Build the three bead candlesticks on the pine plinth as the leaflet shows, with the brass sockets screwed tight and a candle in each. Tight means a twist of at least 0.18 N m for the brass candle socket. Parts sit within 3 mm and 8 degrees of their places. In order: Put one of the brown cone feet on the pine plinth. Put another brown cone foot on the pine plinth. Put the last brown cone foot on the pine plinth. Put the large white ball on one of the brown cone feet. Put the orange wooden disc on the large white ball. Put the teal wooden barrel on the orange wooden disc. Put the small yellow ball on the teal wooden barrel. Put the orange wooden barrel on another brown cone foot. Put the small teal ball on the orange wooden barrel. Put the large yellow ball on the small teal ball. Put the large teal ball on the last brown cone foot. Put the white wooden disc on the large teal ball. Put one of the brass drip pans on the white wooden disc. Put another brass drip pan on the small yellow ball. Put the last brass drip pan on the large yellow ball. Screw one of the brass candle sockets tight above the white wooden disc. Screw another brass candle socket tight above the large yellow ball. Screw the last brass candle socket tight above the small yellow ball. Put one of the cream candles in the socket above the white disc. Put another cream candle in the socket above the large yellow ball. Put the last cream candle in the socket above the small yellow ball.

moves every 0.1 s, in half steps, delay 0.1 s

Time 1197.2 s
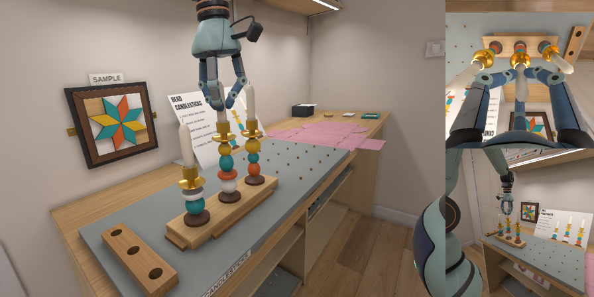C518 R498511363500600500404500471014t500487645i514508645m486508646e564405327

Rt500506497i488496494m513496494
Rt500502499i496498498m505499498
R500500500t500499500i501500500m499501500
Rt500497500i502501500m497502500
Rt500495500i504502500m496502500
Rt500488500i508505500m492505500
Rt500490501i507504501m494504501
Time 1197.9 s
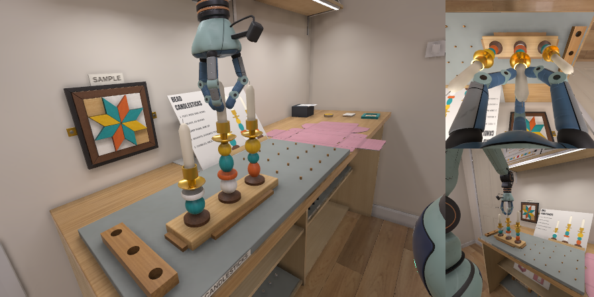C518 R498511363500600500404500471020t500484645i517510646m484510646e564405327

Ri504502501m496502501
R500496500
R500476500
R500450500t500493500i505503500m494503500
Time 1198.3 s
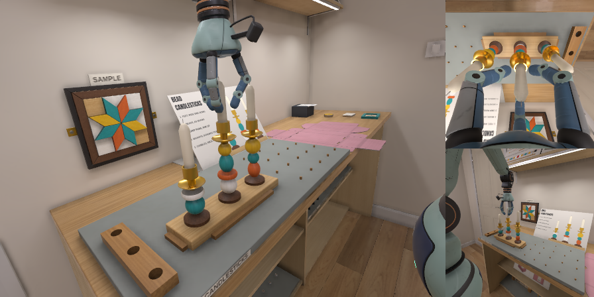C518 R498511363500600500404500471036t500475646i523513647m478513647e564405327

R500422500t500488500i510506500m489506500
R505408495m490506500
R529422472
R553446448
